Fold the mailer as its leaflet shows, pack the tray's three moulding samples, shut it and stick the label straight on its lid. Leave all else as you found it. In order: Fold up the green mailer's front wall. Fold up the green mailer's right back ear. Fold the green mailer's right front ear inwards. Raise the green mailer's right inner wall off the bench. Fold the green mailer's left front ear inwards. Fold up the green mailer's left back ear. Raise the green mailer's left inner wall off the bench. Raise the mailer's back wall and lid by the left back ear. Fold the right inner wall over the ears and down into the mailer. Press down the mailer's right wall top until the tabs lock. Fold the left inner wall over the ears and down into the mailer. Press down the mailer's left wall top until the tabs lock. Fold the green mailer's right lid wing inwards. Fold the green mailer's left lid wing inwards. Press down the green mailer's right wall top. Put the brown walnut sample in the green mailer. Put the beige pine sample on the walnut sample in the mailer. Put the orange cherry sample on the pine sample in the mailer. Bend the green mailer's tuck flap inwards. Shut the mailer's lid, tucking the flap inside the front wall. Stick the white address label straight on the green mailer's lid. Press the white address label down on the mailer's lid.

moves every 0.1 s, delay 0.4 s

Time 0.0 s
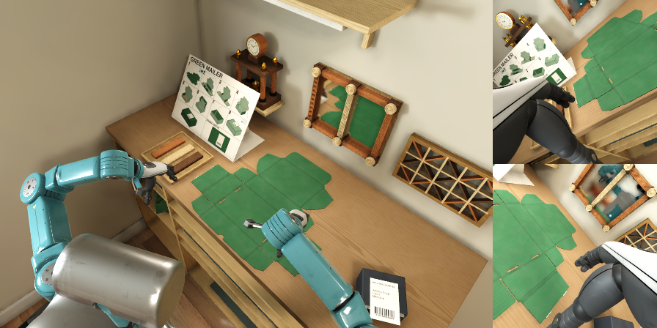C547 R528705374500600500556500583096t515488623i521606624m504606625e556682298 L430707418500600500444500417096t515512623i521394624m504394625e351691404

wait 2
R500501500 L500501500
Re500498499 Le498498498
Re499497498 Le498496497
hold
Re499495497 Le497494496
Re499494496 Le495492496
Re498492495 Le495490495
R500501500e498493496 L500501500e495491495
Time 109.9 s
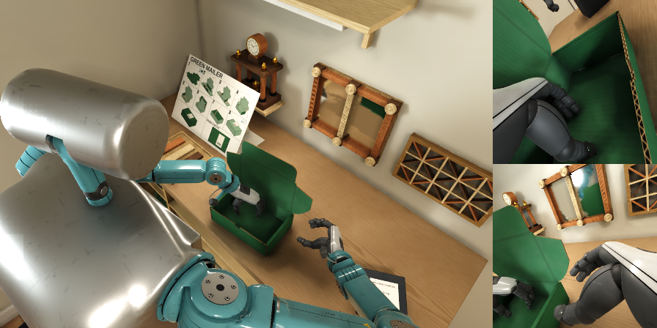C547 R545715387432550554562499579052t515513624i521581626m504581625e558647287 L500744423500600500400500505052t515489624i521422625m504420625e405687420

R501504542 Lt500495500m500498501
R476504535 Li499494500
R470504517
R478502498 Lt500494500i499493500m500498501
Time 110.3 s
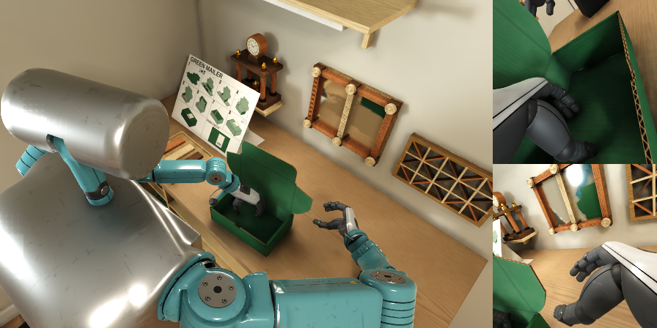C547 R558716404431550553561500579052t515513624i521581626m504581625e558647308 L500744423500600500400500505053t515489624i522422625m504420625e405687420

R483502486
R481501484 Lm500497501
R478499487t501499500 Lt501493500
R475496491
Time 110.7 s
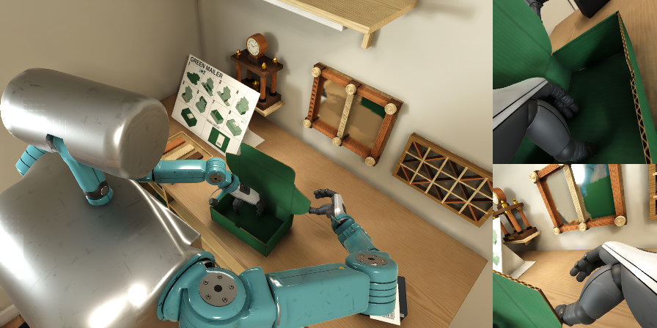C547 R550718415432550553562500579052t515513624i521581626m504581625e555650318 L500744423501600500400501506054t515489624i521419625m504420625e405687420

R473492499t502495501 Lt501492500i500497501
R472489507t503492501
R476490516t504492501 Li500498500
R483494523t505494500 Lt501491500
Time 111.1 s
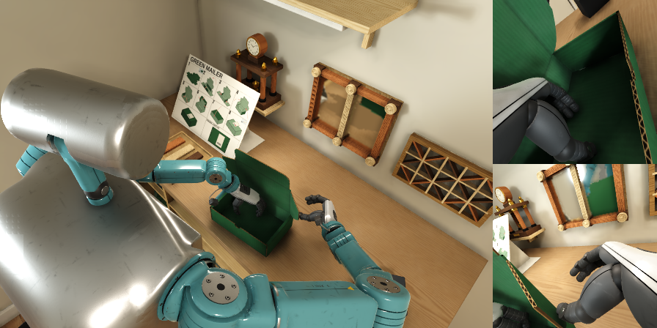C547 R542717409432550554562499578047t513518624i521581626m504581625e557652308 L500744423500600500400500505054t515489624i521418625m504420625e405687420

R492497527t504496500 Li501499500m499497501
R499498528t503498500
R505498527t503501500 Lt501491500
R509499525 Lt501490500i501500500
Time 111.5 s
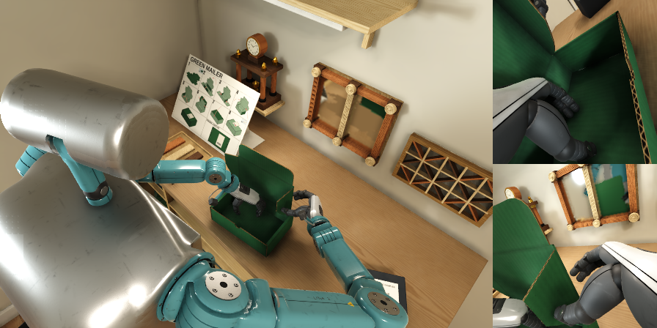C547 R532713412432550553562500579054t514512625i521581626m504581625e555658303 L499744423501600500400501505054t515488624i521418625m504420625e405687420

R508500517t502504500
R505500508t501505500 Lt500494499i500501500m500500501
Rt500506500 Lt500492499i500504500m500502500
Rt500506500
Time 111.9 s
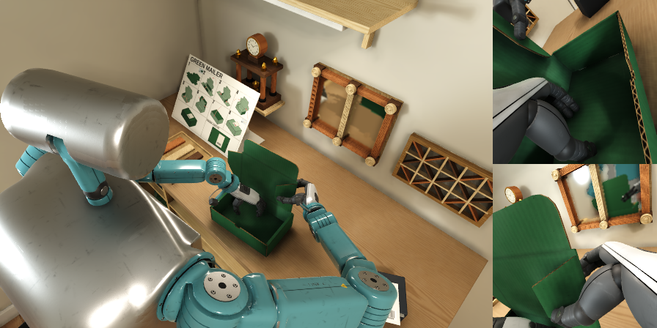C547 R531712423432550553561500579057t516508624i521581626m504581625e554658313 L499744423500600500400500505055t515488625i521418625m504419625e405687420

Rt500506500 Li500504500m500502500
Rt499506500 Lt500492500
Li500503500
Rt499505499
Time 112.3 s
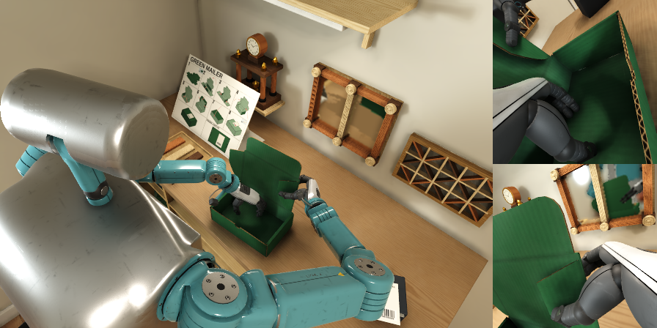C547 R533712425432550553562500579055t517510624i521581626m504581625e553655318 L500744423501600500400501505055t515489624i521419625m504420625e405687420

Rt499505499
hold
hold
Rt499503500
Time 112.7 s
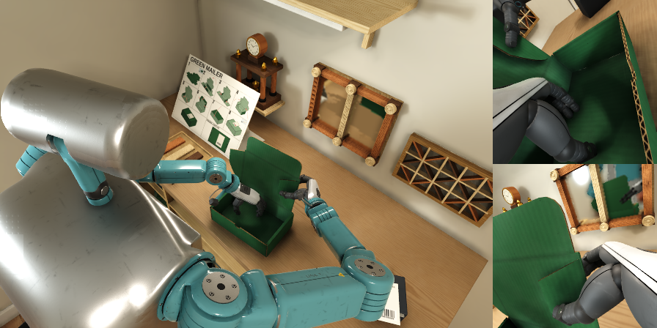C547 R533712425432550554562500579053t516513625i521581626m504581625e553655318 L500744423501600500400501505055t515490624i521419625m504420625e405687420

R501502499t499500500i500502500m500502500 L496511500
R497504482t499499500i500503500m500503500 L497495500t500494500i500501500m501500500
R494505461t499498500 L498475501498499500500t500498500i500499500m500498500
R506501451t499498500 L500462503494495497500t500504500i500497500m500496500
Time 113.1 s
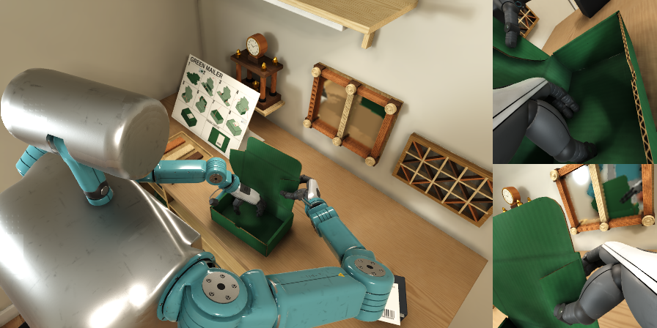C547 R533712425432550554562500579051t516515624i521581626m504581625e553655318 L500744423501600500400501505055t515490624i521419625m504420625e405687420

R522497452t499497500 L499464504490491495500t500505500
R533495458t500498500 L498472506488489494500
R534494462500498500500t500498500 L498475508487488494500
R517497466498495494500 L494477509487488494500
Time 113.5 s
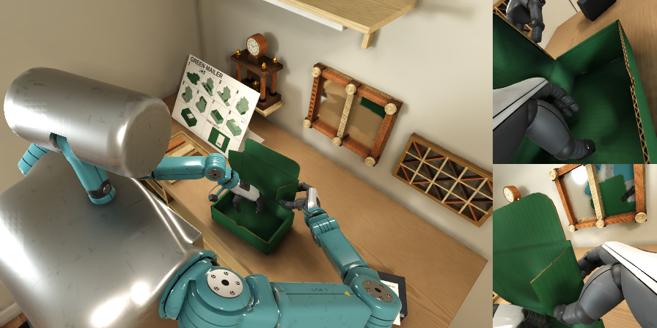C547 R532713415432550554562500578055t515513624i521583626m504583625e554659308 L499738423501600498400501504051t515485624i521419625m504419625e404687421

R496501469497491488500 L489479510487489494500
R482503473496488485500 L484484512487489494500
R480503474496487484500 L479489514487488494500
R480503474496488484500 L476494515487488494500
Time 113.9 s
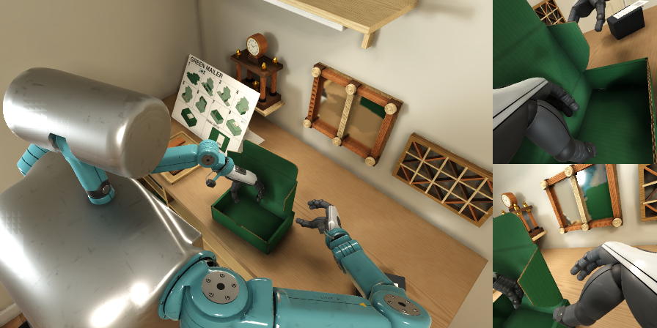C547 R545711398432551553561499579057t515511624i521583626m504583625e559647296 L499726425511598481401508487057t515489624i521417625m504417625e399686423

R480503474496488485500 L475496515487489494500
R476503480496488485500 L475497514487489494500
R472504488496488484500 L474498515487489494500
R469503501496488484500 L474498515487489494500
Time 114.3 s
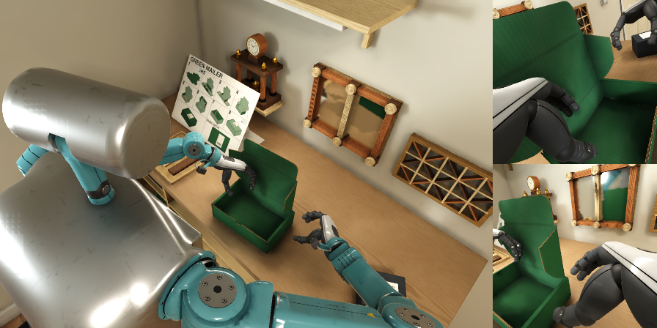C547 R538713385438568539546492588058t515510624i521583626m504583625e560641289 L492719430524591466406513468057t515489624i521417625m504417625e389686423

R469502513496487485500 L474498514487488494500
R469502520496487485500 L474498514487488494500
R470502522496488484500 L474499514487489494500
R470501523497488484500 L474499513487489494500
